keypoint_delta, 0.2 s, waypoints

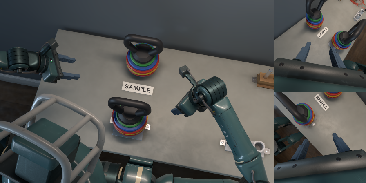R 157 1040 401, -24 95 20, 66 0 75, 70. L -209 1070 537, 67 71 22, 32 -1 -95, 56. Base. Camera 1335, 1 92 39, 100 -1 0

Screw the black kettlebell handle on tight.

done
